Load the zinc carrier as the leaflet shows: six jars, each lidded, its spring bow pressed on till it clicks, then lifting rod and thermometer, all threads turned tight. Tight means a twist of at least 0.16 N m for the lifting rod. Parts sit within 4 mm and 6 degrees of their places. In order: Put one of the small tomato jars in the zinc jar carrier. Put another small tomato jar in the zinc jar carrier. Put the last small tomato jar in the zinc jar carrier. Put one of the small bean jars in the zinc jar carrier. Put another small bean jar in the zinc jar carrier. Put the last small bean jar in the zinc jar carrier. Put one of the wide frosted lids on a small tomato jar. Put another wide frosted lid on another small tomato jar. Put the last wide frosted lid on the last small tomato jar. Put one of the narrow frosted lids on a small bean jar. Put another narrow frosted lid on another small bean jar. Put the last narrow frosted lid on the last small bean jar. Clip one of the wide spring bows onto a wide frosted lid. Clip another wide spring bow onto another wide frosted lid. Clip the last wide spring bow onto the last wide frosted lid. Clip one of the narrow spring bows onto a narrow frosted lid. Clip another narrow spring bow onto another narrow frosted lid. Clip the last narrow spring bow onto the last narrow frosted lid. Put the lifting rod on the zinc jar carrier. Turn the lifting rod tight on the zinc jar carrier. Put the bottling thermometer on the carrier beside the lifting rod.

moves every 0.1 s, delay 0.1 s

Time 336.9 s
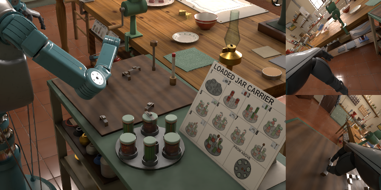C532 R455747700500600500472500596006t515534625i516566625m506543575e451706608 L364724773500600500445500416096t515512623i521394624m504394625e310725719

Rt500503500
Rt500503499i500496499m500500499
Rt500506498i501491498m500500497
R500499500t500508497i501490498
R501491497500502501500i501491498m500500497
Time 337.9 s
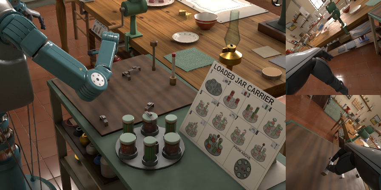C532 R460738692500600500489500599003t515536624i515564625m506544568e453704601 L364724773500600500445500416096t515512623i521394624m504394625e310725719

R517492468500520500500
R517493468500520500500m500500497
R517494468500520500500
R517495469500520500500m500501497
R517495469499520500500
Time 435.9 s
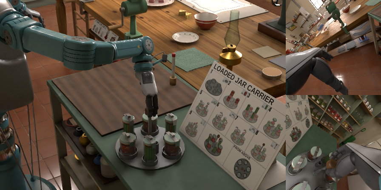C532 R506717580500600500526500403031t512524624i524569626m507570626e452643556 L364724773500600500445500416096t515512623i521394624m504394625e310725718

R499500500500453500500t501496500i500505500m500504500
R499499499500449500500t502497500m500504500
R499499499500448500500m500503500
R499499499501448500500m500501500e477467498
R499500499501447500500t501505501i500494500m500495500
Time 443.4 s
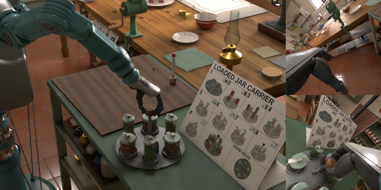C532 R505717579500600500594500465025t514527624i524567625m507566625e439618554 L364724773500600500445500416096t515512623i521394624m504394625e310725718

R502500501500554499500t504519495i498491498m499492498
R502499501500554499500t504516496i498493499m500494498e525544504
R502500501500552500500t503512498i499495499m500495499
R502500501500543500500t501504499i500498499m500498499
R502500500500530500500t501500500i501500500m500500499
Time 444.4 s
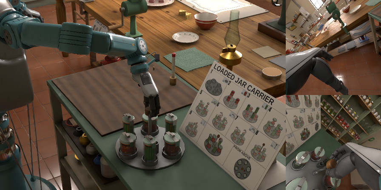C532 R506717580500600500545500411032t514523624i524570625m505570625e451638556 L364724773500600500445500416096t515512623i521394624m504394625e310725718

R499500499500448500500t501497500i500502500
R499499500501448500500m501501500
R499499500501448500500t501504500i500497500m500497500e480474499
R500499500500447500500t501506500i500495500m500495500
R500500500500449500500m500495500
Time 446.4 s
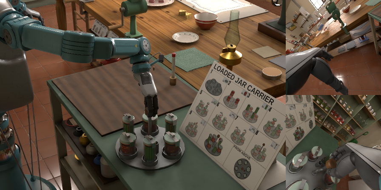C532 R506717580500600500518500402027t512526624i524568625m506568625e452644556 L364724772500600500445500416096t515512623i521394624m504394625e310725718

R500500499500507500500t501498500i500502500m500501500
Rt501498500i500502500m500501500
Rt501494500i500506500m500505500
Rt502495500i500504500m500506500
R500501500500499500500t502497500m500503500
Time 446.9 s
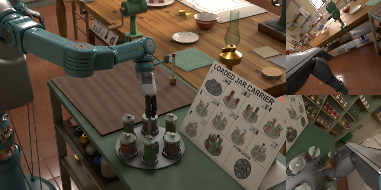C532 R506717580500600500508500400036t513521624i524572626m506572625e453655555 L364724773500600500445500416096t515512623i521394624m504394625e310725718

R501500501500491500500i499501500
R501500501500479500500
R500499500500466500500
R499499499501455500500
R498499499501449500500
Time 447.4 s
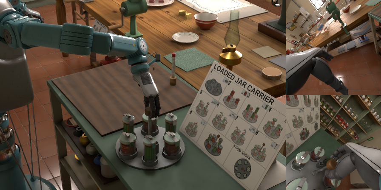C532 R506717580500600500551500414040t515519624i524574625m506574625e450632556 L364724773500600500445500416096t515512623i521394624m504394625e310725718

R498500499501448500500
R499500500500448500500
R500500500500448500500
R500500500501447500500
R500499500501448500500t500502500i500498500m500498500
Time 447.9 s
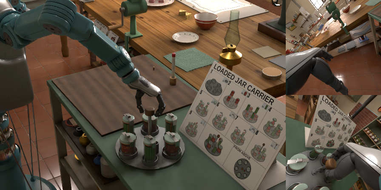C532 R505717579500600499598500481040t515519624i523574625m506574625e440619554 L364724773500600500445500416096t515512623i521394624m504394625e310725718

R500499500500457500500t501506500i500497500
R501500500500468500500t500501500i500498500m500499500
R501500500501482500500t500504500i500495500m500496500
Rt500503500i500495500m500496500
Ri500495500m500496500
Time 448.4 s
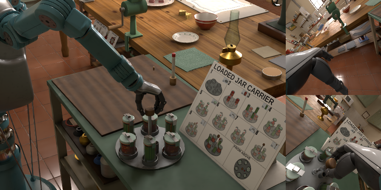C532 R505717579500600500592500539032t515523624i524570626m506570625e438615556 L364724773500600500445500416096t515512623i521394624m504394625e310725718

Rt500503500i500500499m500496500
Rt500501500i500497499m500499500
Rt501517495i499489497m500492497
Rt503531489i498482495m500486494
Rt503532488i498482495m500485494
Ri497482495m499485494
Rm499485494
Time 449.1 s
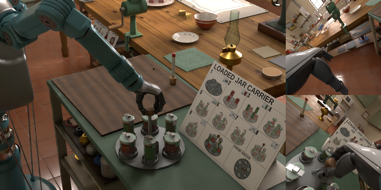C532 R505717579500600500592500538025t515527624i524567625m506567625e438615556 L364724773500600500445500416096t515512623i521394624m504394625e310725718

Rm499486494
Rt504528490i498483495m500487495
Rt504526491i498484496m500488496
R500500500500502500500t504523492i498486496m500489496
R500500500500508500500t503522493i498487496m500490496
R500501500500513500500t503520494m500491497
R500500500499514500500t503519495i499488497m500492497
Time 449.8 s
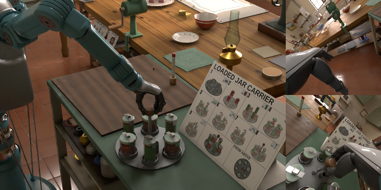C532 R505717579500600500595500531025t515527624i524567626m506567625e438615555 L364724773500600500445500416096t515512623i521394624m504394625e310725718

R500500500499514500500i499489497
R500500500500515500500t503520494i498488497e500500500
R500501500500515500500
R500501501500514500500t504519494i498489497
R500500501500514500500
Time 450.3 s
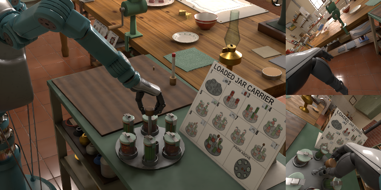C532 R505717579500600500600500506025t514527624i524567626m506566625e438616555 L364724773500600500445500416096t515512623i521394624m504394625e310725718

R500500500500515500500t504524492i498486496m500490496
R500501501500515500500
R500501501500514500500t504522493i498487496m500491496
R501500500500514500500t504523492i497486496m500490496
R501500500500514500500t505526490i497485495m500489495
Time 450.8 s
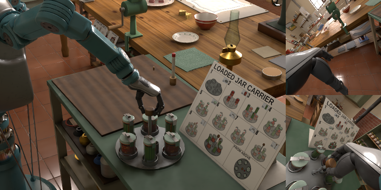C532 R505717579500600500597500477025t514527624i524567626m506566625e439618554 L364724772500600500445500416096t515512623i521394624m504394625e310725718

R500500501500515500500t505530489i497483495m500487495
R500500501500515500500t506533487i498482494m500486494
R501500500500514500500t506534486i497481494m500485494
R501500501500514500500t506532487i497482494m500486494
R501500501500514500500t506530489i497483495m500487495
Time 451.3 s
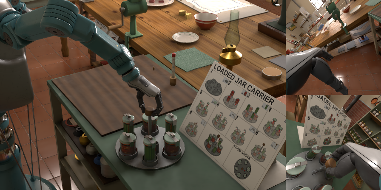C532 R505717579500600500589500455025t515527624i524567625m506566625e441620554 L364724773500600500445500416096t515512623i521394624m504394625e310725718

R501500501500514500500t505528489i498484495m500488495
R501500500500515500500t505527490i498485495e508507503
R501500501500515500500t505525491m500490496
R501500501500514500500t505524492i497486496
R501500501500514500500t505523492i497487496
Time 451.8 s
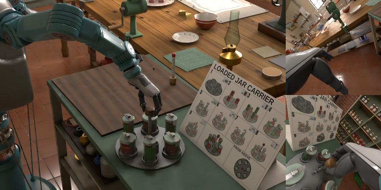C532 R505717580500600500573500432025t515527624i524567625m506566625e445625555 L364724773500600500445500416096t515512623i521394624m504394625e310724718

R501500500500515500500t505523493m500491497
R501500500500515500500
R501500500500514500500t505525492i498486496m500490496
R502500500500514500500
R502500500500514500500t504523492m500491496
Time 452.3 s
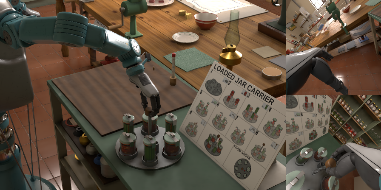C532 R505717580500600500555500416025t515527624i523567626m506566625e448630555 L364724773500600500445500416096t515512623i521394624m504394625e310724718

R502500500500515500500t504526491i498485496m500489496
R501500500500515500500t505527490i498485495
R501500500500515500500t505528490i498484495
R502500500500514500500
R502500500500514500500t505527490e505520501
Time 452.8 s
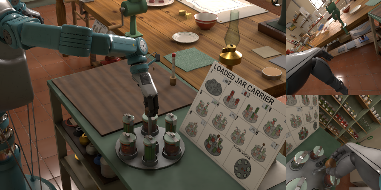C532 R505717580500600500529500404025t514527624i524567625m506566625e452641555 L364724773500600500445500416096t515512623i521394624m504394625e310724718

R502500500500514499500i498485495
R502500500500515499500t507526491
R501500500500512500500
R501500500500507500500
Rt508524492i497487496m500490496
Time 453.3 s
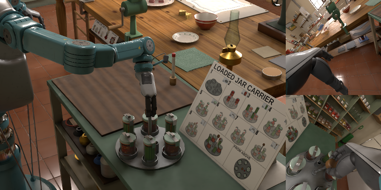C532 R506717580500600500509500400025t512527624i524566625m506567625e453652555 L364724772500600500445500416096t515512623i521394624m504394625e310725718

Rt509524492
hold
Rt507519494i498490497m500492497
Rt503507498i499496499m500497499
Rt500499500i500501500m500501500
Rt500499500
Rt500499500i500502500m500502500
Rt500498500i500502500m500502500
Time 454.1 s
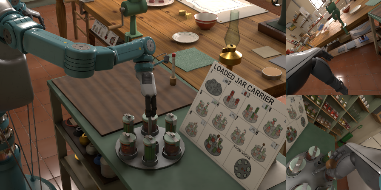C532 R506717580500600500508500400029t512525624i524569625m506569625e453655555 L364724773500600500445500416096t515512623i521394624m504394625e310725718

Rt501495500i500505500m500505500
Rt502494500i500505500m500507500
Rt502496500m500504500
Rm500501500
Rt501500501
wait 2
Rt501500500
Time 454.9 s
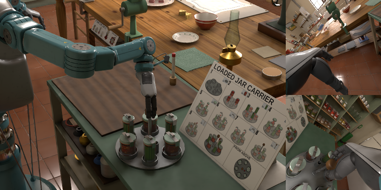C532 R506717580500600500508500400041t514519625i524574625m506575625e453655555 L364724773500600500445500416096t515512623i521394624m504394625e310725718

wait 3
R500500500500498500500
R500500500500489500500e500467502
R500500500500478500500
R500499500500465500500
R499500500500456500500t500503500i500497500m500497500
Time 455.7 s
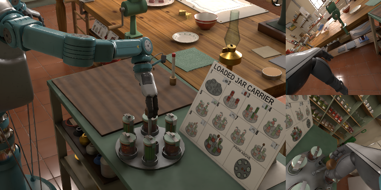C532 R506717580500600500523500403041t515519625i524574625m506575625e453644556 L364724773500600500445500416096t515512623i521394624m504394625e310724718

R499499499501460500500t500507499m500497499
R498499499501470501500t500502500m500498500
R499500500501484500500t500504500i500495500m500496500
R500500501500494500500t500503500i500495500
Rt500504500i500495500m500496500
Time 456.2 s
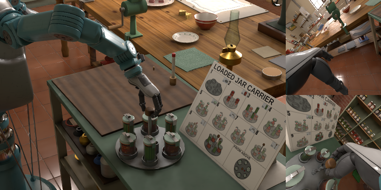C532 R505717580500600500573500432033t515523624i524571625m506571625e446625556 L364724773500600500445500416096t515512623i521394624m504394625e310724718

Rt500499500i500499500m501495500
Rt500499500
Rt502518495i498490497m500493497
Rt504536487i497481494m499485493
Rt506545478i497476491m498479490
R500500500t504538483i497479493m499482492
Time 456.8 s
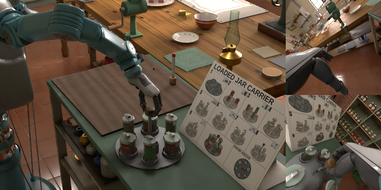C532 R505717580500600500574500432025t515527624i524567625m506567625e446625556 L364724773500600500445500416096t515512623i521394624m504394625e310724718

Rt503530488i497483494m500486494
Rt503531488i497482494
Rt503528490i498483495m501488495
Rt502521493i498487496m501491496
R501500500500503500500t501521493
R501500500500509500500t501522493
R501500501500513500500
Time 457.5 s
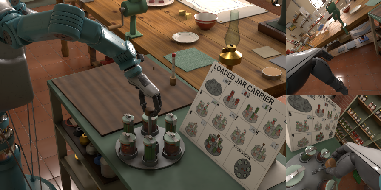C532 R505717580500600500572500431025t515527624i524567625m506566625e446625556 L364724773500600500445500416096t515512623i521394624m504394625e310724718

R501500500500514500500t503523492
R501500500500515500500t504519494i498489497m500492497
R501500500500515500500t506522493i498488496m499490496
R500500500500515500500t508527491i498486496m499487495
R500500500500515500500t510531488i497485495m499485494
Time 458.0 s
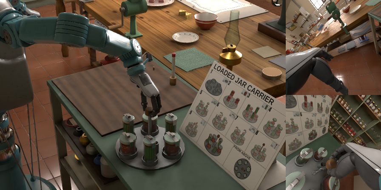C532 R506717580500600500553500415025t510527623i524566625m507567625e449632556 L364724773500600500445500416096t515512623i521394624m504394625e310724718

R500500500500513500500t511533488i497484495m499484494
R500500500500510500500t512532488
R499500499500507500500t513531488i497485495m499485494
R499500499500506500500t513529489i497486495m500486494
R500500500500505500500t513527491i497487496m500487495
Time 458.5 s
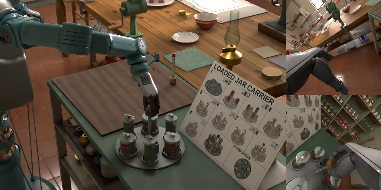C532 R506717580500600500536500407024t509527623i525565625m506567625e451638556 L364724773500600500445500416096t515512623i521394624m504394625e310724718

R500500500500505500500t513525492i497488496m500488496
R500500500500506500500t514524492m500489496e502506501
R500500500500499500500t514523493
hold
Rt514523492m499489496
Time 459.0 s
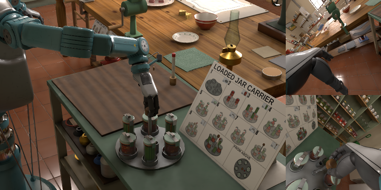C532 R506717580500600500531500405024t510527624i525565625m507567625e452639556 L364724773500600500445500416096t515512623i521394624m504394625e310725718

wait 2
Rt511518495i497491497m500492497
Rt504506499i499497499m500497499
Rt500499500i500501500m500501500
Rt500499500m500501500
Rt500499500i500502500m500502500
Rt501498500i500502500m500502500
Rt501494500i500506500m500506500
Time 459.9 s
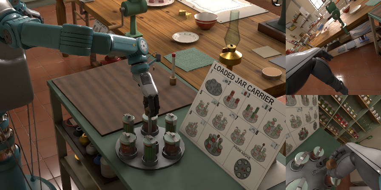C532 R506717580500600500533500405029t510524624i525568625m506569625e452639556 L364724773500600500445500416096t515512623i521394624m504394625e310725718

Rt503494500m500506500
Rt503496500i499504500m500503500
R500499500i499502500
R500492500t502499500i499502500m500501500
R500482500
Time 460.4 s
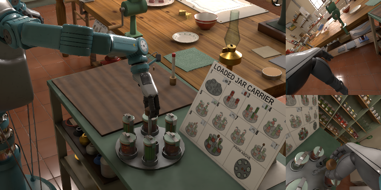C532 R506717580500600500532500405041t514519624i524574625m506575625e452639556 L364724773500600500445500416096t515512623i521394624m504394625e310725718

R500479500
R500481500i500501500
R500488500
hold
hold
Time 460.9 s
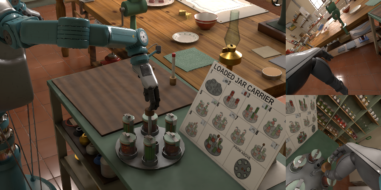C532 R506708580500600500533500405043t515518624i524576625m506576625e450633556 L364724773500600500445500416096t515512623i521394624m504394625e310725718

hold
Re500507497
Re500515494
Re499520492
Re499520493
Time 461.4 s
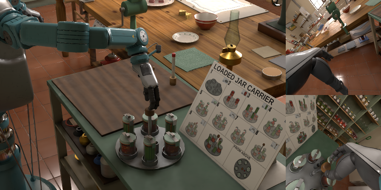C532 R506708580500600500532500405043t515518624i524576625m506576625e449636555 L364724773500600500445500416096t515512623i521394624m504394625e310724718

Re499516495
Re500514497
Re500514497
hold
Re500508499
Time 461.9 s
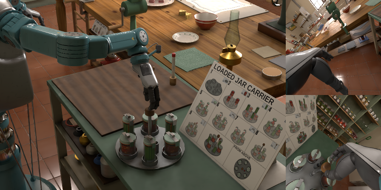C532 R506708580500600500532500405043t515518624i524576625m506576625e449644552 L364724773500600500445500416096t515512623i521394624m504394625e310724718

hold
hold
hold
hold
hold
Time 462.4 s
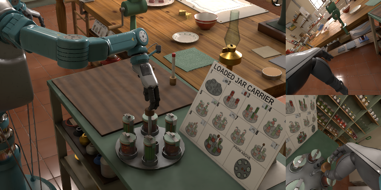C532 R506708580500600500532500405043t515518624i524576625m506576625e449646552 L364724773500600500445500416096t515512623i521394624m504394625e310724718

R500500501
R501500506500497500500t500504500i500495500m500495500
R503500512500493501500
R504500519500488501500i500495500
R506500524500484500500t500503500i500497500m500497500
R506500528500482499500t500503500
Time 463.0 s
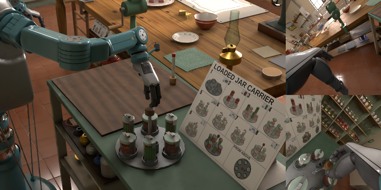C532 R507708584499600500541500409035t515521624i524571625m506572625e450648553 L364724773500600500445500416096t515512623i521394624m504394625e310724718

R507500530500481500500t501517496i499492498m500492497
R508500532500481500500t500501500i500499500m500499500
R508500533500481500500t501509498i499495499m500495499
R508500534500481500500t500493502i500504501m500503502
R508500536501481500500
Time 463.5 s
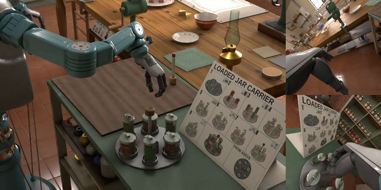C532 R511708600499600499569500428022t515530623i523566625m506567624e454656557 L364724773500600500445500416096t515512623i521394624m504394625e310724718

R508500537501481500500
R509500538500481499500
R510500540500481499500
R510500542500480500500
R510500544500480500500e511514526
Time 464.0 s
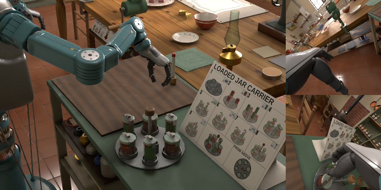C532 R516708622500600499591500458029t515525624i523569625m506569625e460668569 L364724773500600500445500416096t515512623i521394624m504394625e310724718

R510500547501481500500e511512529
R511500550501481500500
R512500552500482499500
R512500554500483499500
R512500555501484500500
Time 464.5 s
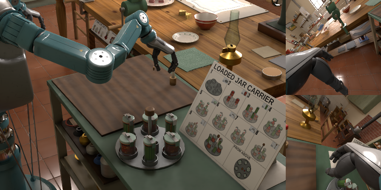C532 R521708644500600499599500488029t515525624i523569625m506569625e465674583 L364724773500600500445500416096t515512623i521394624m504394625e310724718

R512500554501485500500
R513500554501487499500
R513500554500489499500
R512501553500491499500
R511502549501493499500
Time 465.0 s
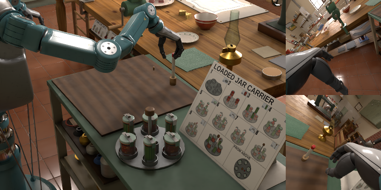C532 R528708673500600499599501514029t515525624i523569625m506569625e468676607 L364724772500600500445500416096t515512623i521394624m504394625e310724718

R510503542501495499500
R507505531501497500500
R505506520500498500500
R503505509
hold
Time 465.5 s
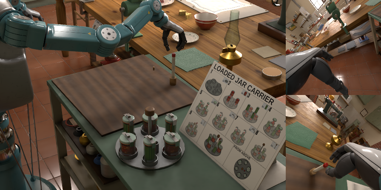C532 R532710692499600499597501523029t515525624i523569625m506569625e465672628 L364724773500600500445500416096t515512623i521394624m504394625e310724718

hold
hold
R501509499501500500500
R501518499t500502500i500498500m500499500
R501521499t500505499m500497499
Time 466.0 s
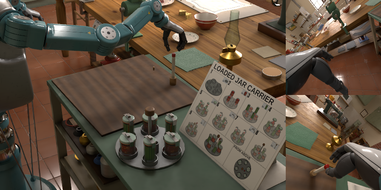C532 R532711693500600500597500523029t515525624i523569625m506569625e465672629 L364724773500600500445500416096t515512623i521394624m504394625e310724718

R500517501t500501500m500499500
R500510500t500505499i500498499m500497499
Rt500499500i501500500m500501500
R500500500
Rt500499501i500500501m500498501
